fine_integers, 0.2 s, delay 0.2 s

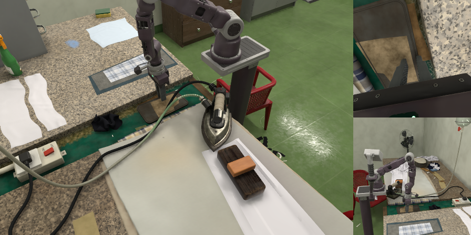R 358 -118 -7, -7 2 -100, -3 -100 -1, 22. Camera 770 707 819, -35 -59 -73, -85 53 -2
35832,-11778,-673,-31240,417,1063,2242

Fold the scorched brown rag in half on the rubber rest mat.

35835,-11396,-801,-31243,417,1055,1042
